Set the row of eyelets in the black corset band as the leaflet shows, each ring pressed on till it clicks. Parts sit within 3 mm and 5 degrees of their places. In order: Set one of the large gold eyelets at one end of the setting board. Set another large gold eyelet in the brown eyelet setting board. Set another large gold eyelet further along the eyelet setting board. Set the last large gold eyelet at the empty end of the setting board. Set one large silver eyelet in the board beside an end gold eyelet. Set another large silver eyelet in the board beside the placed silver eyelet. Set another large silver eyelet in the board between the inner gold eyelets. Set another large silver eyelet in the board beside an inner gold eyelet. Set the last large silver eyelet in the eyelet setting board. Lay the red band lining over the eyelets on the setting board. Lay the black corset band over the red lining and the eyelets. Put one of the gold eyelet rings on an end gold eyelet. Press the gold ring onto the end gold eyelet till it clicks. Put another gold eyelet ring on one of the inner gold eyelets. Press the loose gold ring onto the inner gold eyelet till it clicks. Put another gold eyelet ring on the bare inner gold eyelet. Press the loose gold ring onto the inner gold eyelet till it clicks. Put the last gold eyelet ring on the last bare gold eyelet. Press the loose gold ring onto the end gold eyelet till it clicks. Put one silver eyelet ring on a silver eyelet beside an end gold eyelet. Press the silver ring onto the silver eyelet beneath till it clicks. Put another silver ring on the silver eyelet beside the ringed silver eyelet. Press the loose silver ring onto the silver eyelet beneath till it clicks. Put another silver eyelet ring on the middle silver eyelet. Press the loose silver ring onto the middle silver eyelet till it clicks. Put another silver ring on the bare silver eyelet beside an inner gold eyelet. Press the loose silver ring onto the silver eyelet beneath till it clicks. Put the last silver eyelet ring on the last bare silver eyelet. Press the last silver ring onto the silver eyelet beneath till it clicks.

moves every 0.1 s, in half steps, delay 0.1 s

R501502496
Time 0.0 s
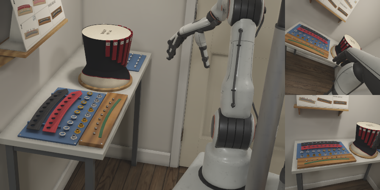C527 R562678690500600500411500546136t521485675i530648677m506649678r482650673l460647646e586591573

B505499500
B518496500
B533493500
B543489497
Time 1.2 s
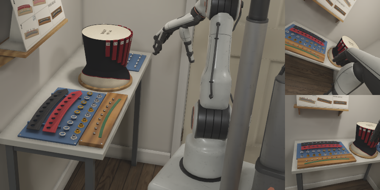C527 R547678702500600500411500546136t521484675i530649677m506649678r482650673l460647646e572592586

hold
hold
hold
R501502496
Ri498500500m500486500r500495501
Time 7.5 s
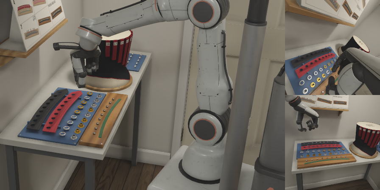C527 R454690640500600500474500596006t525547654i525587656m508562605r486557594l470556584e558590562

R501554496e473548516
R502552497e473548516
R502546497e476548515
R501542496500500500500e477546513
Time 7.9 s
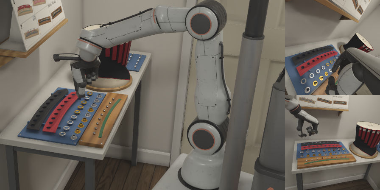C527 R454700640500600500474500596006t525547654i525587656m508562605r486557594l470556584e557599562

R501540496e477546513
R501542496e478546514
R502542497e478546514
R502542497e478546514
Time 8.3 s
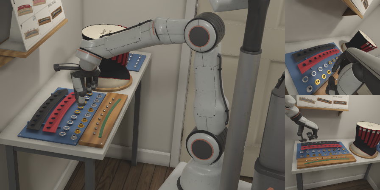C527 R454709639500600500474500596006t525547654i525587656m508562605r486557594l470556584e557608562

R502540497e478546514
R501540496e478546514
R501542496e477546513
R501544496e478546514
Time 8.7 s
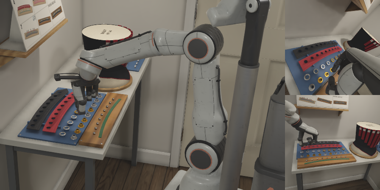C527 R454718640500600500474500596006t525547654i525587656m508562605r486557594l470556584e557617562

R501540496e479546513
R502544497e478546514
R501540498i500499500e479544513
R501536498e479544513
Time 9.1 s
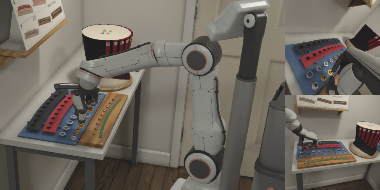C527 R454727639500600500474500596006t525547654i525587656m508562605r486557594l470556584e557626562

R501528496e483544511
R501520496e483534511
hold
hold
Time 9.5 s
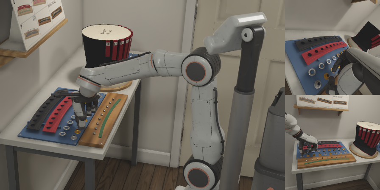C527 R454733639500600500474500596006t525547654i525586657m508562605r486557594l470556584e558634562

hold
hold
Ri501500500
R499504497
R495508497
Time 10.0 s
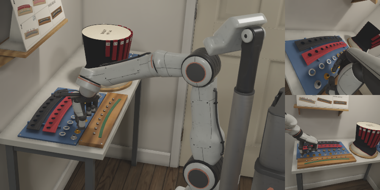C527 R454733639500600500474500596006t525547654i526586657m508562605r486557594l470556584e558634562

R492512497
R494518498i499500500
R498522499
R502522497
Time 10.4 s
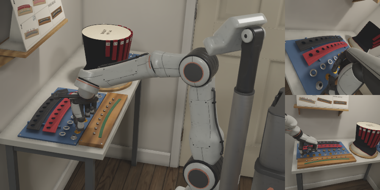C527 R453736640500600500474500596006t525547654i526586657m508562605r486557594l470556584e556635563

R502518497t500503500i500497500
R501514496t500505500i500495500
Ri500495500
R501504496t499503500i500495500
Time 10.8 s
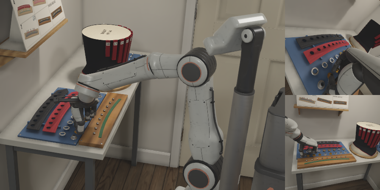C527 R453739640500600500474500596002t525550654i526584657m508562605r486557594l470556584e554635563

Rt499503500i500495500
Rt500503500i501494499
Rt501502499i501496498
R502500497t502508496i502492495m500500496r500501496l500500497
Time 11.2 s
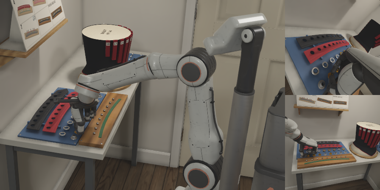C527 R453740640500600500474500596000t524552655i526580658m508562605r486557594l470556584e554635563

R502488497t502513493i502487492r500500496l501500496
R506474494500498500500t502514492i502486492m500500495r500500496
R522468488500494500500t502516492i503485492m500500495r500500496l501501496
R543474483500488500500r500500496
